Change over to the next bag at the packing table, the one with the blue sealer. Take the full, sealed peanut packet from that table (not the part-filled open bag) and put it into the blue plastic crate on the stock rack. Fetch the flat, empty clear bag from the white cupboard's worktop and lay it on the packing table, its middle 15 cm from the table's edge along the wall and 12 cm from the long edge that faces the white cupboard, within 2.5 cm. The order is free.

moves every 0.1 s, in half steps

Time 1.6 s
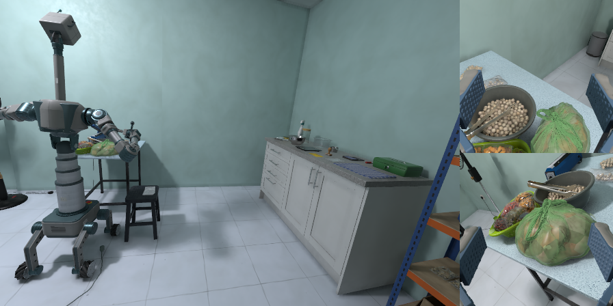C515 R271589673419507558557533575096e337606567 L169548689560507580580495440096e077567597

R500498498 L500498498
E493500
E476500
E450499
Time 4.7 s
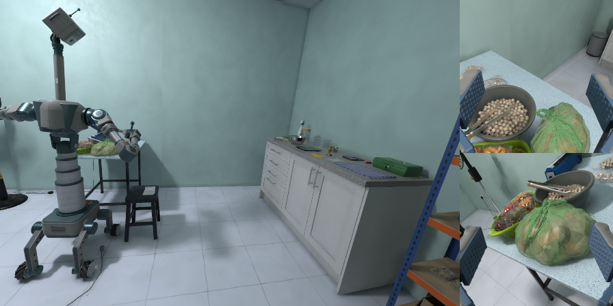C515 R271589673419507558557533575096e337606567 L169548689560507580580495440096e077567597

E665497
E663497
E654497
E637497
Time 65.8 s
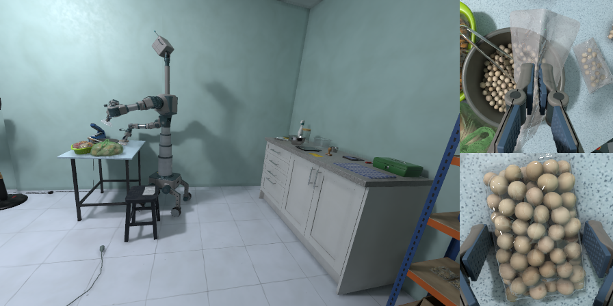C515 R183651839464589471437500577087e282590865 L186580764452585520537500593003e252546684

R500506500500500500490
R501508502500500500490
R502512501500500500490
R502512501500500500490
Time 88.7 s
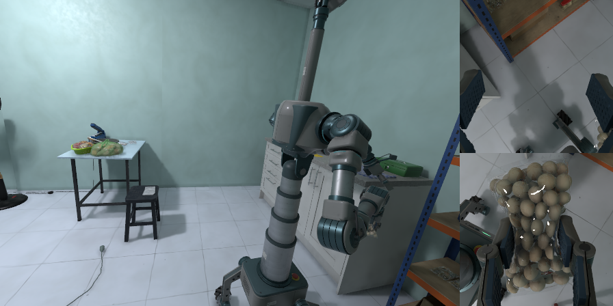C515 R675626439536584540573501432041e587592370 L712591472562573471457501410096e642563559

B534469565
B532471560
B528473555
B524476548
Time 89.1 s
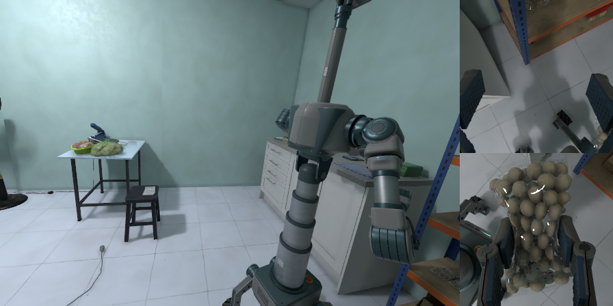C515 R695626448529584546584501446041e623592365 L726591487566574483474500403096e642563561

B521480541
B518483534
B514487527
B509491518
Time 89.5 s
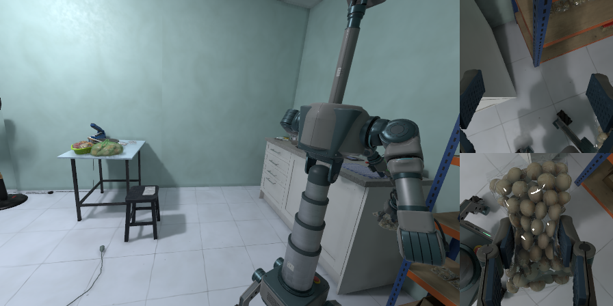C515 R705626454524584548589501454041e643592365 L732591496567574489483501401096e642563561

B505495510
hold
hold
hold
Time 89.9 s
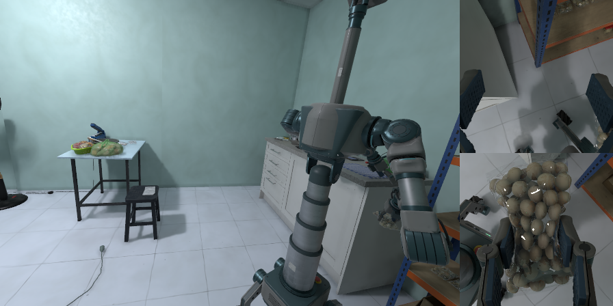C515 R706626455524584549589500455041e647592365 L732590498567573490485501401096e642563562

hold
hold
R501494498504500500500 L497496503
R503492499511502500500 L492496507500498500500
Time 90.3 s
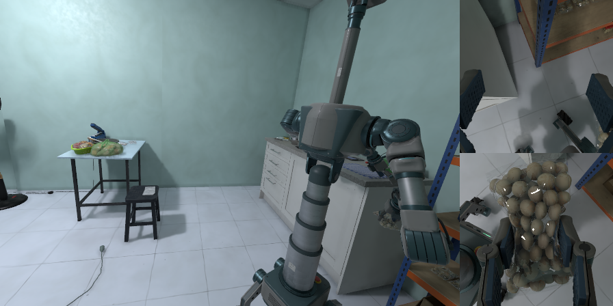C515 R706626455524583550589502455041e647591364 L732590498567573490485501401096e642563561

R507486499517504501500 L490496508
R509482500525504503500 L490496508500498500500
R512478499531504503500 L488494512500496500500
R514476498536506503500 L485494518500496500500
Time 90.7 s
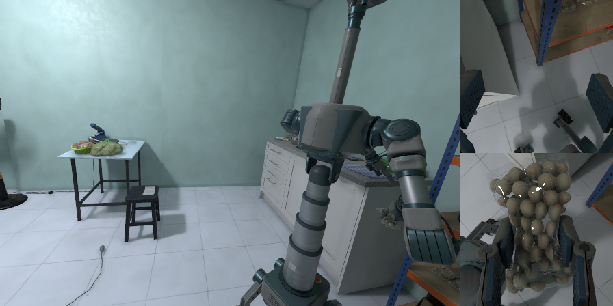C515 R709622455524572565588513454041e644588360 L730590500567574492487501401096e640563563

R516474498536508503500 L481492522500494500500
R516474498536508503500 L478492525500492500500
R514474498536508503500 L476492529500492500500
R514474498536510503500 L474492532499492502500
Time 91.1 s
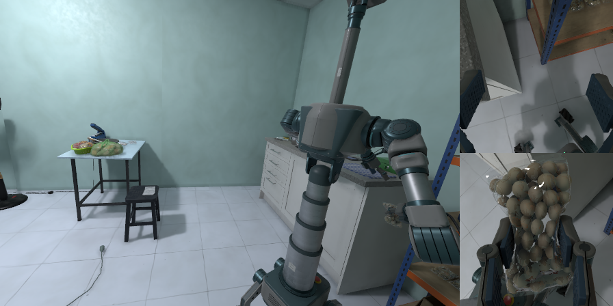C515 R713618454526553580584528454041e642583355 L726589506567574495492500400096e637563566

R517474497534512502500 L472492533499492502500
R517474497534512502500 L472492533500492500500
R517474497534514502500 L471492535500490500500
R517474497531516503500 L471492535501490503500
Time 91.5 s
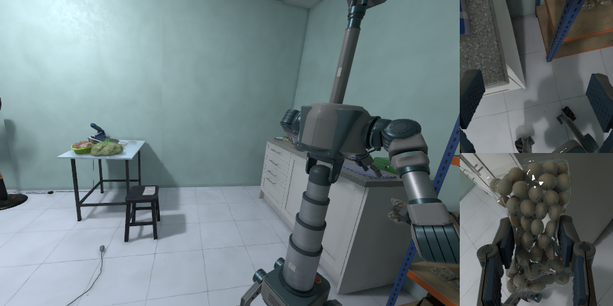C515 R717613453534533588579541455041e641580352 L720588513567574499499500400096e631562571

R517474497531518503500 L472492533501492503500
R517472497531520503500 L474492534500492500500
R517472497531520503500 L471492535500490500500
R517472497531520505500 L471492535499490502500e474502514
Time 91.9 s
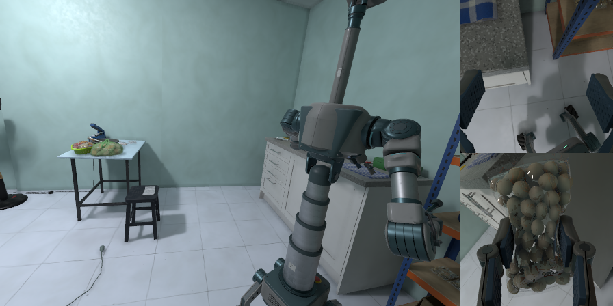C515 R721608452546514588571554455041e631586360 L715586521566575504506500400096e626561576

R519472497529520504500 L472492533499492502500
R520472496529522504500 L472490533500492500500
R520472496528522506500 L472492533502490501500
R520472494528524506500 L472492533502490501500
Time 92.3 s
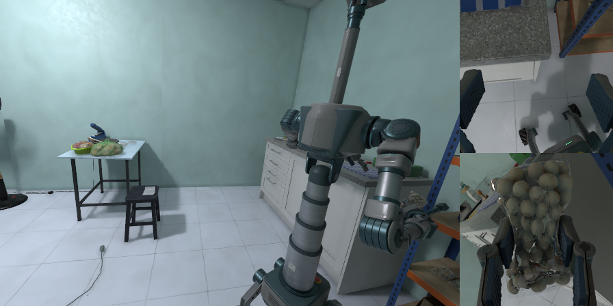C515 R726602451559498581562566457041e622591373 L709585528565575508512500401096e620561579

R520472494527524508500 L472492533499490502500
R520472494526524510500 L472492533499492502500
R520470494526524510500 L472492533500492500500
R521470492526524510500 L472492533500490500500
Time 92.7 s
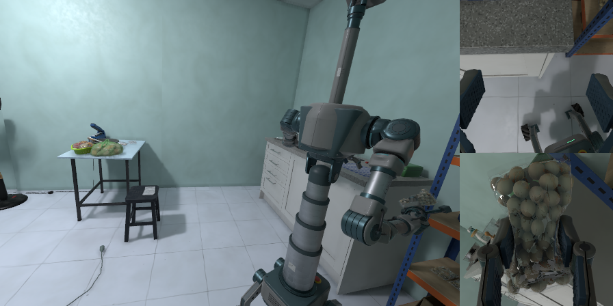C515 R731597449573488567549578461041e617594385 L704584535564575512519500402096e613559583

R521470492526522512500 L472492533499490502500
R523468493525522513500 L472490533499492502500
R524468491525522513500 L474490532502492501500
R524470491526520516500 L475492531502490501500
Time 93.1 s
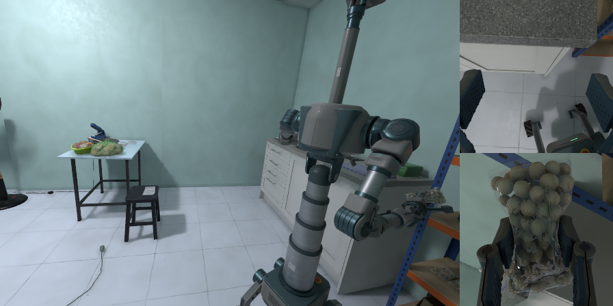C515 R736591448584484552535589470041e615596392 L698583543563576516525500403096e607557586

R526468492528518517500 L476492529500492500500
R528466491528516517500 L478492525499494502500
R529464489528514517500 L482494520499494502500
R527464488530510516500 L486494516500494500500
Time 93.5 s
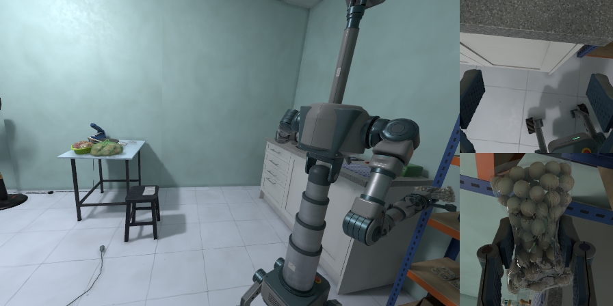C515 R743584446591486539521597487041e621598389 L694582548561577519530500405096e601555588

R526466490528508515500 L489496510
R524468491525506513500 L491496509502498501500
R517476492517504510500 L492496507502498501500
R509486495511502505500 L493494506500496500500
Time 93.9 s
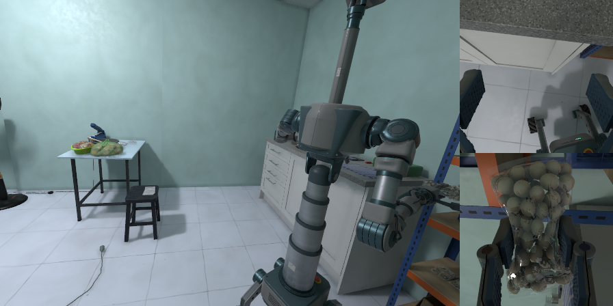C515 R747579444593488534512599503041e629599384 L693581551561577521532500405096e599554589

R503492499505500502500 L494496504
hold
hold
R499498497 L499496497
hold
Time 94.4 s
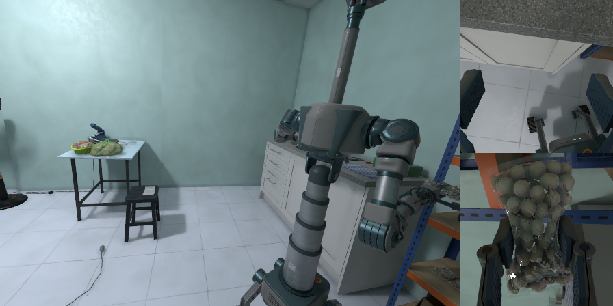C515 R748578444593488534511599504041e631599384 L692581551561577521533500406096e598554589

B503494500
B508483500
B514471500
B518461500
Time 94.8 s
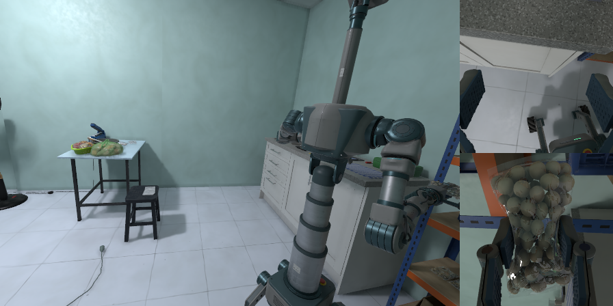C515 R755577441593488534511599503041e637599380 L699581548561576521533499406096e605554585

B522452499
B525446499
B528443499
B528444499
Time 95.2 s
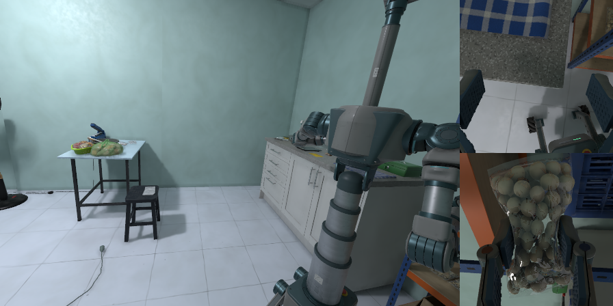C515 R779579425594488533511599504041e658599367 L724581532561577521532500405096e628554572

B526447499
B523451499
B520458500
B516468500
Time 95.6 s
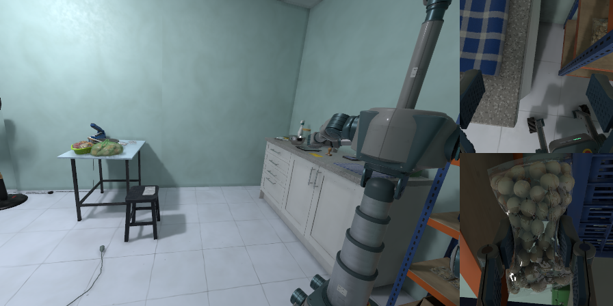C515 R798579413594489533511599504041e678599355 L743581520561577521532501405096e647554561

B511478499
hold
hold
hold
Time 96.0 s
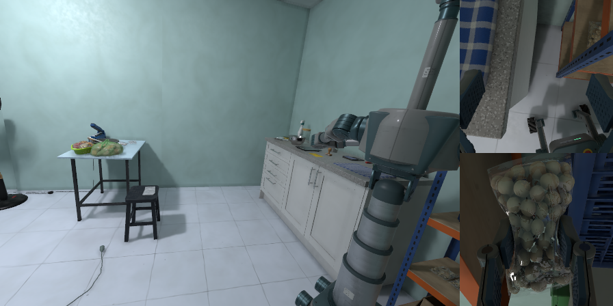C515 R801578412594488533511599504041e683599353 L746581519561577521532500405096e651553558

hold
hold
hold
hold
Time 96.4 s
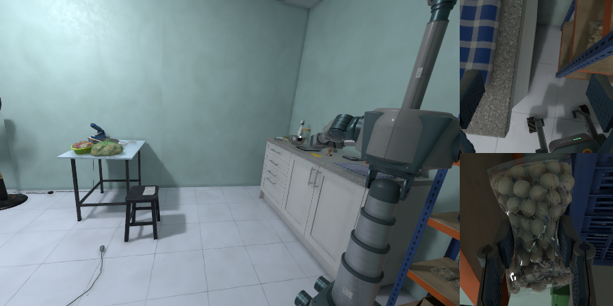C515 R801578412594488533511599504041e683599352 L746581519561577520532500405096e652554558

hold
hold
hold
hold
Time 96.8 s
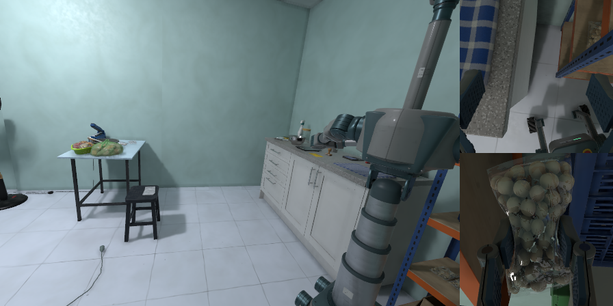C515 R801578412594488533511599504041e683599352 L746581519561577521532500405096e652554557

R508494508
R519490517501502498500
R536482531501506498500
R551478547502508496500
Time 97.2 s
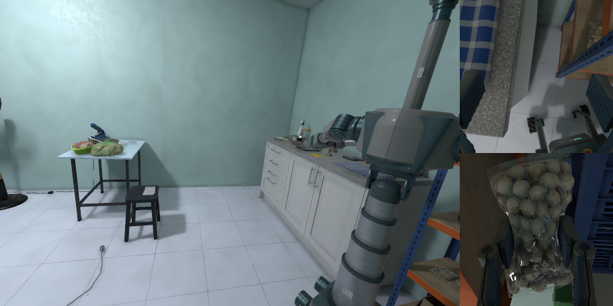C515 R807576417594487530512599504041e689602356 L746581519561577521532500405096e652554558

R563474556500508496500
R565472560500508496500
R565470560502508496500
R566472562502508496500
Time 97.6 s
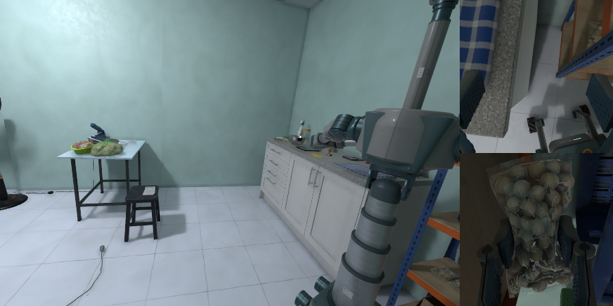C515 R822571430596484524516599504041e706607371 L746581519561577521532500405096e652554558

R568474559499508497500
R571474558501508498500
R575480549500506500500
R577488539500504504500
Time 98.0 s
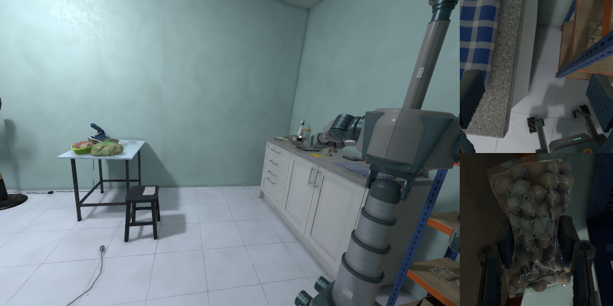C515 R838567442597483519517598503041e721605389 L746581519561577521532500405096e652554558

R582496528499504506500
R582502521499502508500
R582506517498500510500
R584508513496500514500
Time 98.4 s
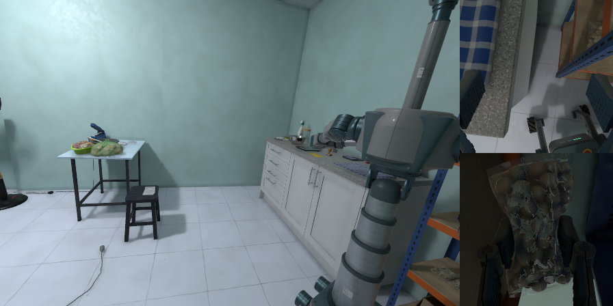C515 R857568447598489518511599502041e737600397 L746581519561577521532500405096e652554558

R582514512496500518500
R577522510497500523500
R558534506496500529500
R534544502494500532500
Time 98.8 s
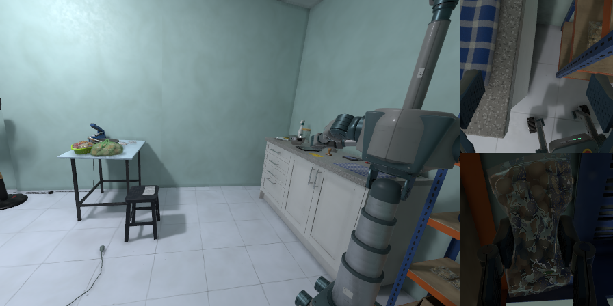C515 R872574450598507518494600499041e752592399 L746581519561577521532500405096e652554558

R515552500493498536500
R503554499492498538500
R499552497493500536500
R499552497493500536500
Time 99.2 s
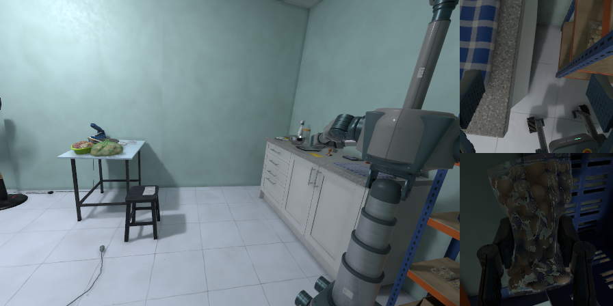C515 R873586450593533517468594494041e757588397 L746581519561577521532500405096e652554558

R499550497493500536500
R497552497492500538500
R493550497495500537500
R488550497495500537500
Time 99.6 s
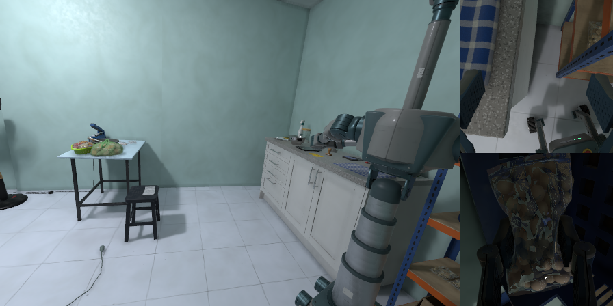C515 R872598450580557515443582490041e762583399 L746581519561577521532500405096e652554558

R484550497493500536500
R482548496494500534500
R480546496494500532500
R481538494494500528500
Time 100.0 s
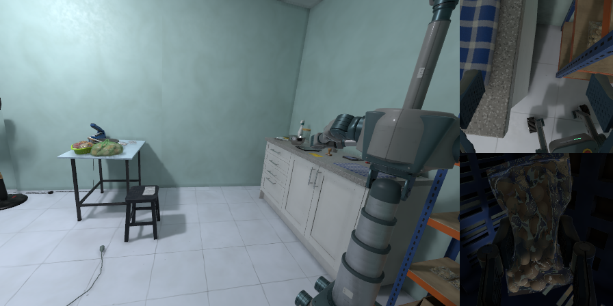C515 R869609450564576512425565486041e765579402 L746581519561577521532500405096e652554558

R485526495496500520500
R491516496498500514500
R495506498
hold
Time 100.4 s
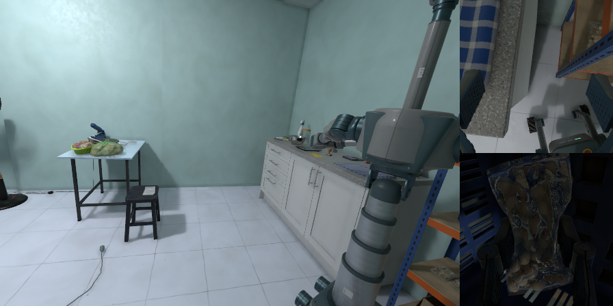C515 R868613449557582511420558485041e767577404 L746581519561577521532500405096e652554558

hold
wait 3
R500494496
hold
hold
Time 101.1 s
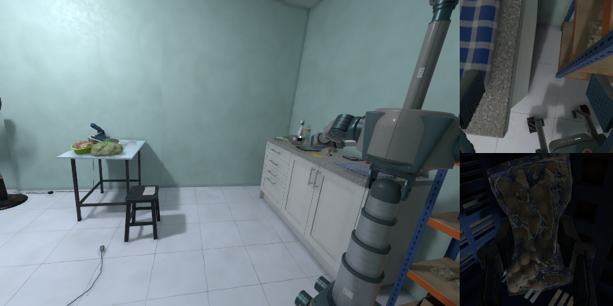C515 R868613449557582511420558485041e767577403 L746581519561577521532500405096e652554558

hold
R496496498500500500540
R496496498500500500540
R496496498500500500540
R499496497500500500531
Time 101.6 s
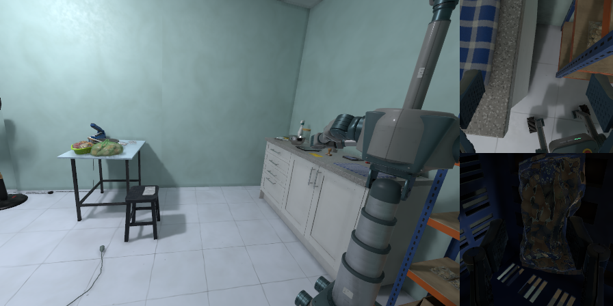C515 R868613449557582511420558485068e767577403 L746581519561577521532500405096e652554558

hold
hold
hold
hold
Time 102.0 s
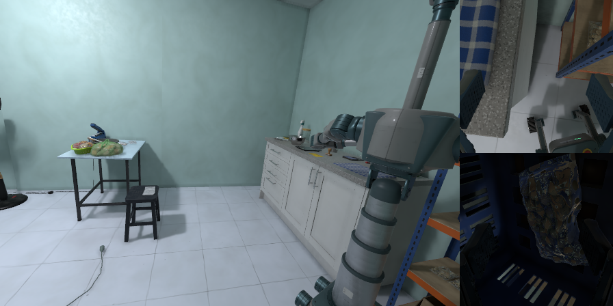C515 R868613449557582511420558485082e767576403 L746581519561577521532500405096e652554558

hold
hold
R498490499500500496478
R502482501502500490500
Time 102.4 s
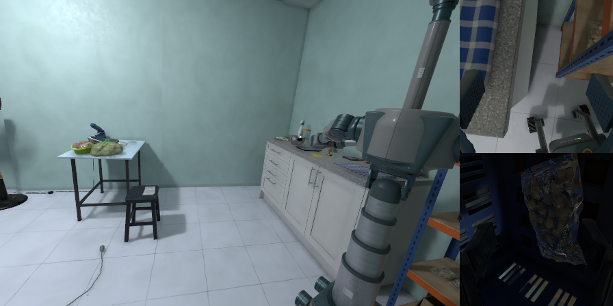C515 R868612449558580511421559485073e767577403 L746581519561577521532500405096e652554558

R508470501504500482500
R513456501505500474500
R513448501506500468500
R513444501506500466465
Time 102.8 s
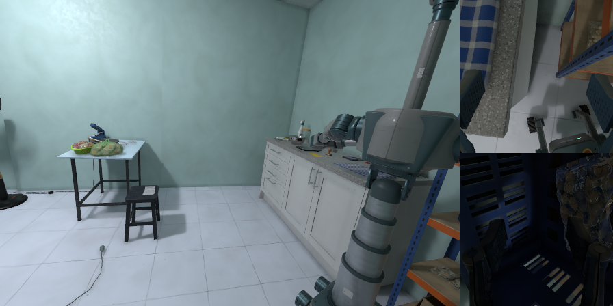C515 R871603449573567513434574487058e765580400 L746581519561577521532500405096e652554558

R510444502507500464500
R508440501508500462500
R504442502507500464500e480520496
R502442501507500464500
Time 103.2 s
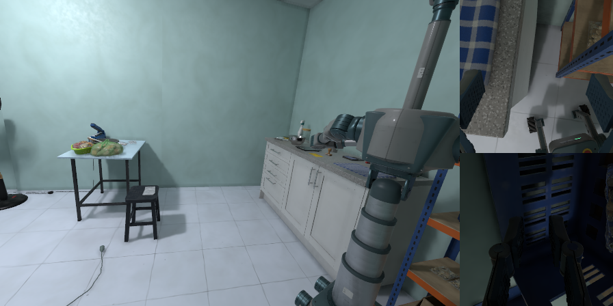C515 R873591450588545516456590492025e761585397 L746581519561577521532500405096e652554558

R498442499507500464500
R496442498507500464500
R496444498507500464500
R495442498508500462500
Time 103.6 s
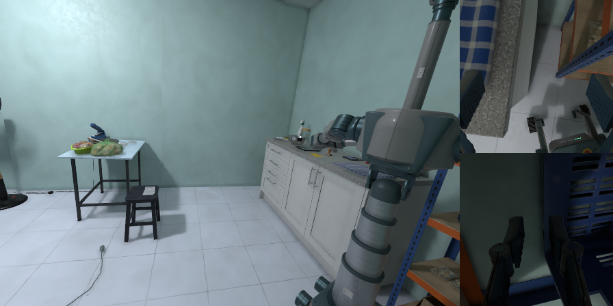C515 R872579450597519518481598497025e756589396 L746581519561577521532500405096e652554558

R484444497508500462500
R466446494505500463500
R436456487505500469500
R412466481505500474500
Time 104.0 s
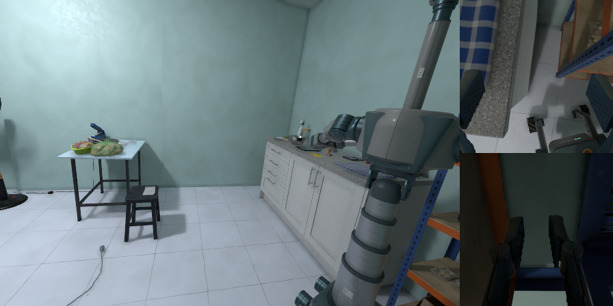C515 R863569448598495519505600501025e748595395 L746581519561577521532500405096e652554558

R398478479504500480500
R395484475503500484500
R396492473503500488500
R397500470503496493500
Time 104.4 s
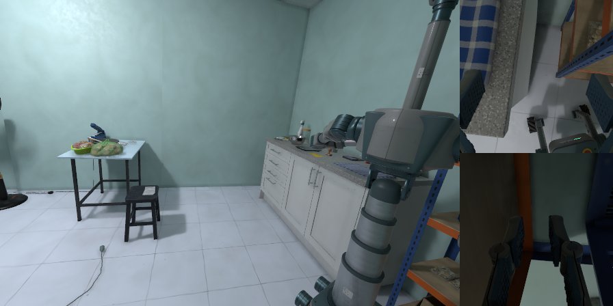C515 R840567443597485520515599503025e729604390 L746581519561577521532500405096e652554558

R402512465502492496500
R405520458500490500500
R406526456498486504500
R408530455499486506540
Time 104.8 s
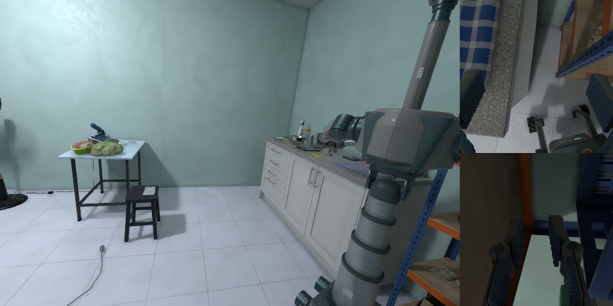C515 R819572435595486528513599503025e712607374 L746581519561577521532500405096e652554558

R410530451500488504540
R411526449499492502540
R416520454499496502529
R425514458
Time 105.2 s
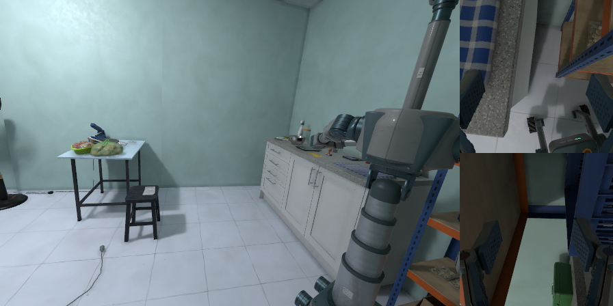C515 R801577425594489533511599504070e692604360 L746581519561577521532500405096e652554558

R446510469
R467506481
R485504489
hold
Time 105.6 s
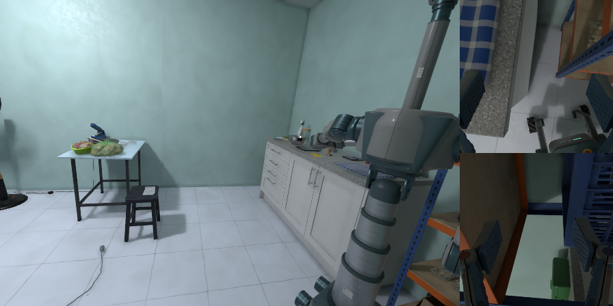C515 R795578422594489533511599504070e679600359 L746581519561577521532500405096e652554558

hold
hold
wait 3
R499500497
hold
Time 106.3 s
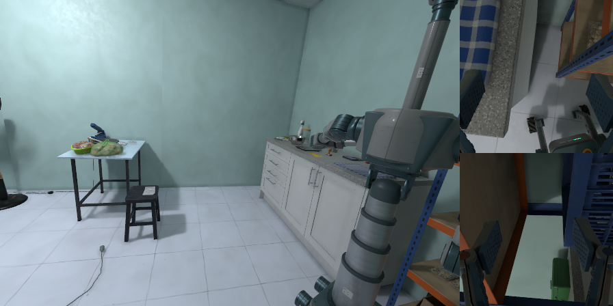C515 R795579422594488533511599504070e679600360 L746581519561577521532500405096e652554558

hold
hold
hold
hold
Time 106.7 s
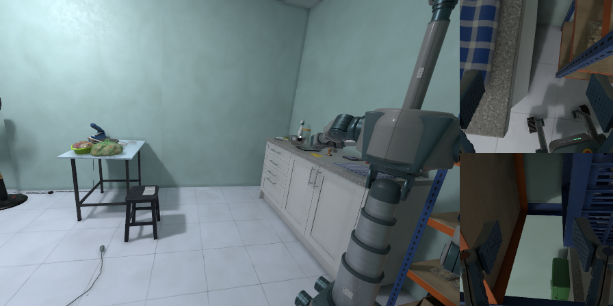C515 R795579422594488533511599504070e679600360 L746581519561577521532500405096e652554558

hold
hold
hold
hold
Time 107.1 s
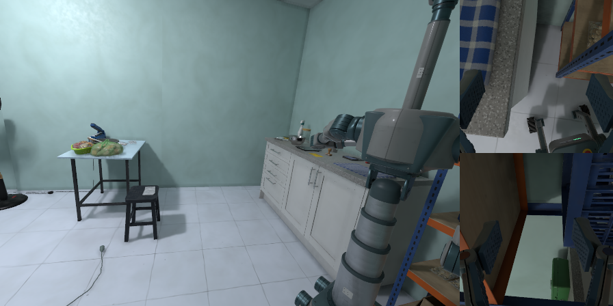C515 R795579422594488533511599504070e679600360 L746581519561577521532500405096e652554558

done
